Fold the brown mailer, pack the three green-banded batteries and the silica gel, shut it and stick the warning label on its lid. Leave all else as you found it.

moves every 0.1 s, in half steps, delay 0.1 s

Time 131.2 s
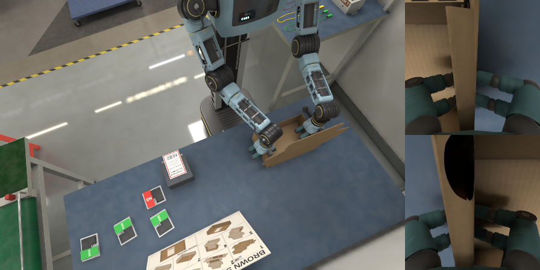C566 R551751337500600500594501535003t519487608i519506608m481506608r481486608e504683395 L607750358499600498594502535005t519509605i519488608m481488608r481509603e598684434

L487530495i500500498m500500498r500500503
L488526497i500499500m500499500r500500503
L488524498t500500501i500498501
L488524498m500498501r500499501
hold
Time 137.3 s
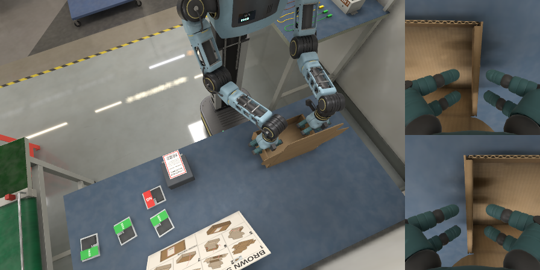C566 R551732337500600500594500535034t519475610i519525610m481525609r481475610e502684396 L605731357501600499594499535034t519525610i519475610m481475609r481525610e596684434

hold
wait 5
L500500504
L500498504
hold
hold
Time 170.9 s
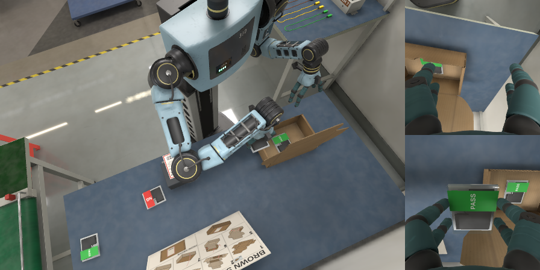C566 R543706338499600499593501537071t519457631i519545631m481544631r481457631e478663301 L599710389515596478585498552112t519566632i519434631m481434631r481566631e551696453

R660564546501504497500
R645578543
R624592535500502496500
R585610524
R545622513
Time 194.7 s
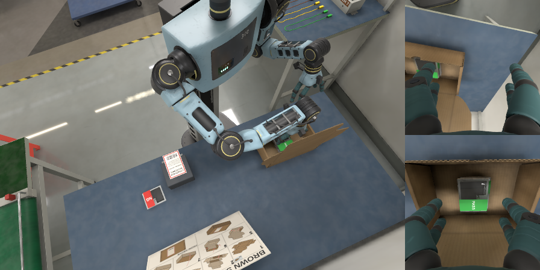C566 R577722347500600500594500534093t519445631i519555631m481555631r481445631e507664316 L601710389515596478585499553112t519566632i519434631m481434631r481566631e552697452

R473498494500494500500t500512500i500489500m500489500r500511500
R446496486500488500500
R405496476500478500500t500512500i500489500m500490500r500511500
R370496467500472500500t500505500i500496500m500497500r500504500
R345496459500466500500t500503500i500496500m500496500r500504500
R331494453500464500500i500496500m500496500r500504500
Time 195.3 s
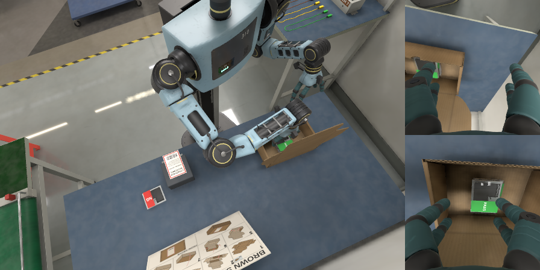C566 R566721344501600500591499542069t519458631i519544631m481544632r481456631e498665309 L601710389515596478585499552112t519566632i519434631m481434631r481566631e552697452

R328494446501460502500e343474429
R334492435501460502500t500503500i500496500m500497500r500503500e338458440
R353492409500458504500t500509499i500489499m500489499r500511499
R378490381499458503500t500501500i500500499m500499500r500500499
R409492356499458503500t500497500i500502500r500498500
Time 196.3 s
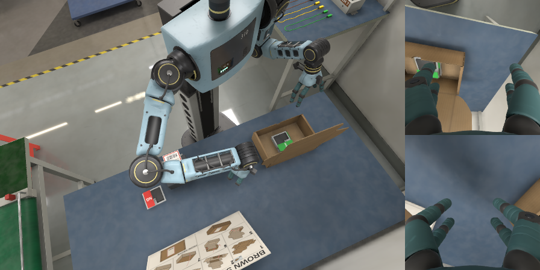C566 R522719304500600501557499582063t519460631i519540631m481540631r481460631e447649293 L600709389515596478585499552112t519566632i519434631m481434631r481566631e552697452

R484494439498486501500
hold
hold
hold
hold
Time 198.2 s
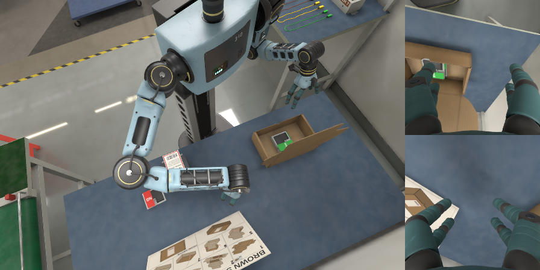C566 R514718289500600500549500587064t519460631i519540631m481540631r481460631e438647291 L595710387515596478585499553112t519566632i519434631m481434631r481566631e546697450

B482449500
B481444500
B479440501
B478437501
B477435500
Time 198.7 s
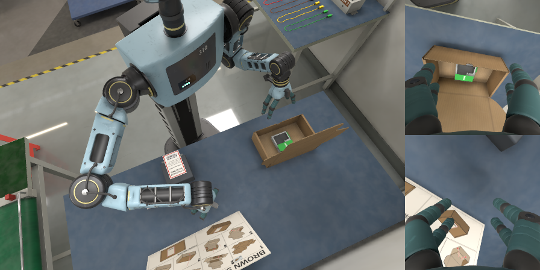C566 R483718276500600500549500587064t519460631i519540631m481540631r481460631e412647280 L565710374515596478585499553112t519566632i519434631m481434631r481566631e519697439

B477434500
B477436500
B478439500
B480443500
R502498506500500500500 B482448500
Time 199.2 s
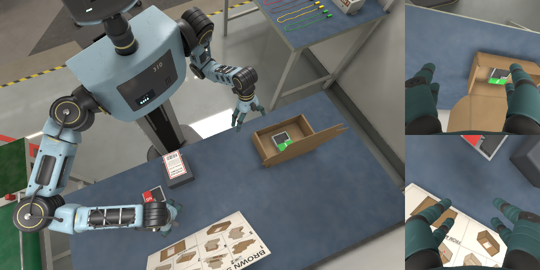C566 R453719263500600500549500587064t519460631i519540631m481540631r481460631e379647266 L534709361515596478585498553112t519566632i519434631m481434631r481566631e486697425

B485455500
B487463500
B490472501
B493481500
B496490500
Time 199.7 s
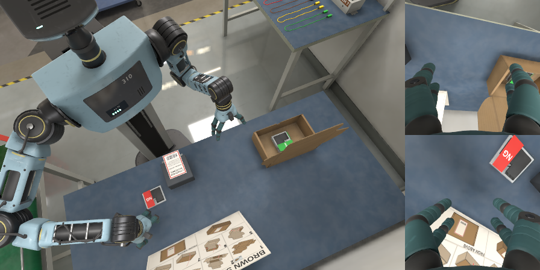C566 R431719254501600500548499587064t519460631i519540631m481540631r481460631e357647257 L513709352516596478585498553112t519566632i519434631m481434631r481566631e465697416

R503498503
hold
hold
hold
hold
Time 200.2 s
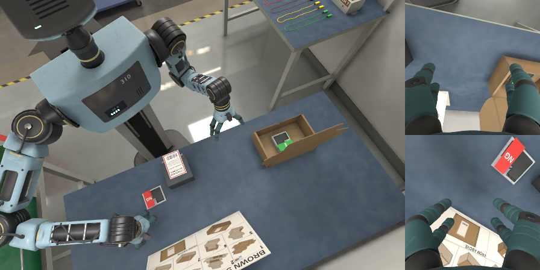C566 R430718254500600500548500587064t519460631i519540631m481540631r481460631e355647256 L511710352515596478585499553112t519566632i519434631m481434631r481566631e462697415

R479504483500494500500
R461508465500486500500
R432516434500476500500
R407522412500466500500
R387526392500460500500
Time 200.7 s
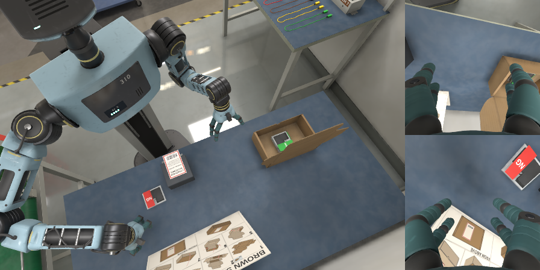C566 R423720248500600501541499591064t519460631i519540631m481540631r481460631e351646257 L511710352515596478585499553112t519566632i519434631m481434631r481566631e462697415

R377528383498456501500
R370528378498454501500
R370530378498452501500
R370528376498452501500
R370528378498452501500
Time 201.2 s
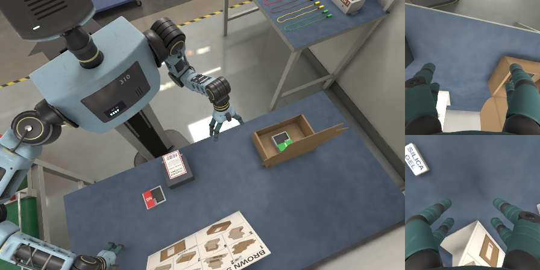C566 R400726225500600501513499599064t519460631i519540631m481540631r481460631e340642261 L510709352515596478585499553112t519566632i519434631m481434631r481566631e462697415

R374528380497454499500
R381526388497458499500
R401522408496466500500
R427516432496474502500
R456508460496482502500
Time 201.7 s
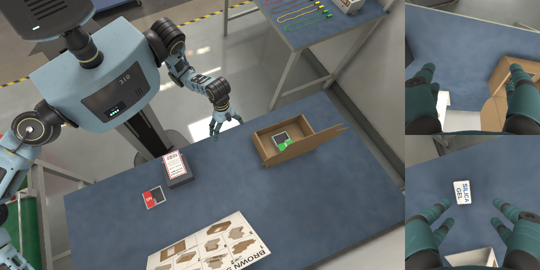C566 R377731203501600501486499599064t519460631i519540631m481540631r481460631e340643262 L510709352515596478585499553112t519566632i519434631m481434631r481566631e462697415

R479502481
hold
hold
hold
hold
R507520501t500505500i500495500m500495500r500505500e517506493
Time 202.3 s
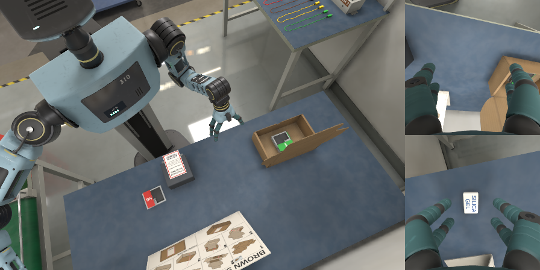C566 R373732199500600500480500598064t519460631i519540631m481540631r481460631e342644261 L510709352515596478585499553112t519566632i519434631m481434631r481566631e462697415

R514542498
R516560497t500505500i500495500m500495500r500505500
R516566497t500505500i500495500m500495500r500505500
R511564500t500505500i500495500m500495500r500505500
R505556502t500505500i500495500m500495500r500505500
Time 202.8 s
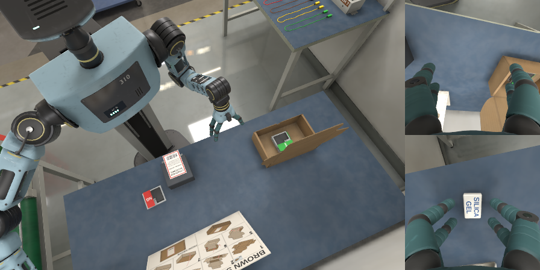C566 R375740198500600500480500598053t519465631i519535631m481535631r481465631e347648260 L510709352515596478585499553112t519566632i519434631m481434631r481566631e462697415

R502538504t500505500i500495500m500495500r500505500
Rt500505500i500495500m500495500r500505500
Rt500505500i500495500m500494500r500505500
Rt500505500i500495500m500494500r500506500
Rt500505500i500495500m500494500r500506500
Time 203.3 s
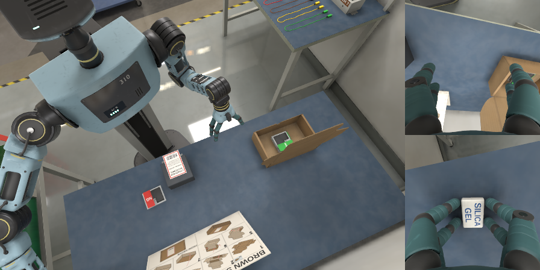C566 R376747198500600500480500598037t519474631i519527631m481527631r481473631e351652259 L510709352515596478585499553112t519566632i519434631m481434631r481566631e462697415

Rt500505500i500495500m500494500r500506500
Rt500501500i500499500m500498500r500502500
Rt500504499i500493498m500492498r500506498
Rt500506498i500488497m500488496r500511497
hold
Rt500506498r500510497
Ri500490497
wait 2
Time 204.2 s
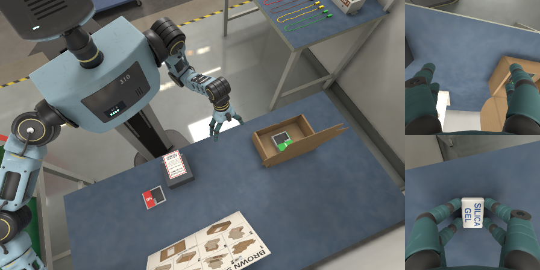C566 R376747198500600500480500598031t519477631i519524631m481524631r481476631e351652259 L510709352515596478585499553112t519566632i519434631m481434631r481566631e462697415

R501474502
R505452507
R531432530500496500500
R560426559500490500500
R593428588500486500500
R614434607500482500500
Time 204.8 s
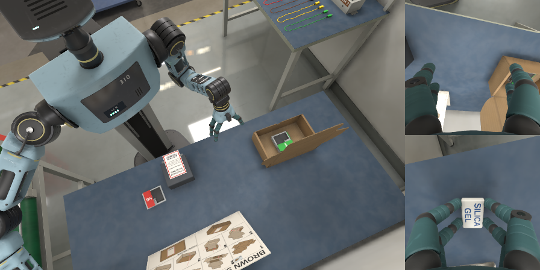C566 R378741200500600500479500598031t519477631i519524631m481524631r481476631e346648260 L510709352515596478585499553112t519566632i519434631m481434631r481566631e462697415

R627440617502482499500
R632444622502480499500e508486492
R632446623502480499500
R632446623502480499500
R629446621502482499500
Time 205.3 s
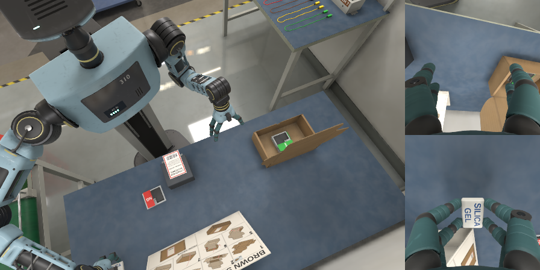C566 R400729220500600499468501595031t519477631i519524631m481524631r481476631e343643260 L510709352515596478585499553112t519566632i519434631m481434631r481566631e462697415

R621448613502482499500
R601458596502484499500
R576468574500488500500
R546480545
R524490525
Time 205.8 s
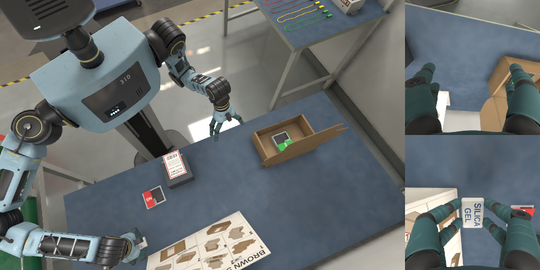C566 R424719241500600500457501590031t519477631i519524631m481524631r481476631e352645257 L511709352515596478585499553112t519566632i519434631m481434631r481566631e462697415

hold
hold
R501498502502500499500
hold
R499498503
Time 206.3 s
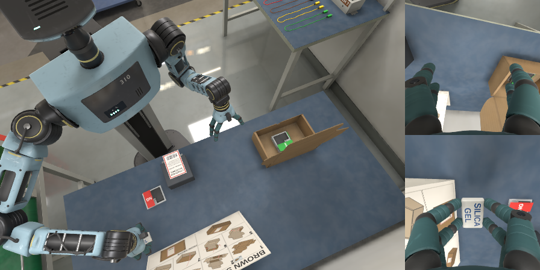C566 R427718244500600500455501589031t519477631i519524631m481524631r481476631e354646256 L510709352515596478585499553112t519566632i519434631m481434631r481566631e462697415

hold
B500504499
B500510497
R502498504 B500517494
B501524491
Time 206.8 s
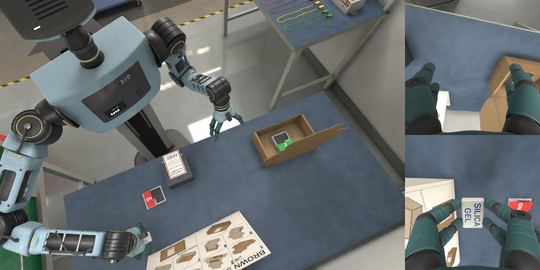C566 R428719245501600500456500590031t519477631i519524631m481524631r481476631e355646258 L511709352515596478585498552112t519566632i519434631m481434631r481566631e464697416

B501531489
B501538487
B501544485
B501550483
B501555481
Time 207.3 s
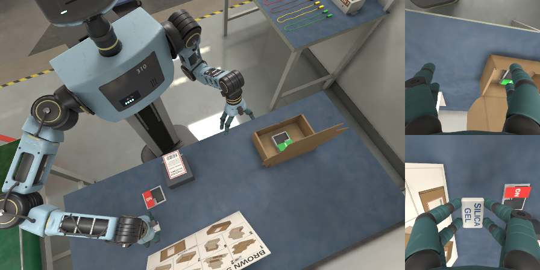C566 R436718255501600500460500591031t519477631i519524631m481524631r481476631e363646271 L524709359514596477587498549112t519566632i519434631m481434631r481566631e478697425

B502559480
B502563478
B502567477
B502569476
B502571476
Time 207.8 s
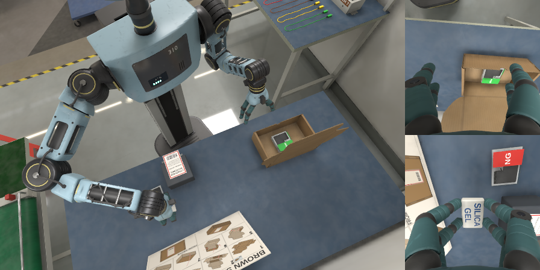C566 R451718273501600500467500594031t519477631i519524631m481524631r481476631e380646294 L547709370513596476591498542112t519566632i519434631m481434631r481566631e507697439

B502573475
B503574475
B503573475
B503572475
B502571475
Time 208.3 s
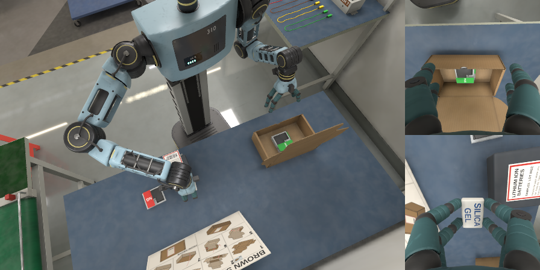C566 R472718294501600500475500597031t519477631i519524631m481524631r481476631e403646321 L576709381510596475594499534112t519566632i519434631m481434631r481566631e542697453

B502569476
B502566477
B502562479
B502558480
B501553482
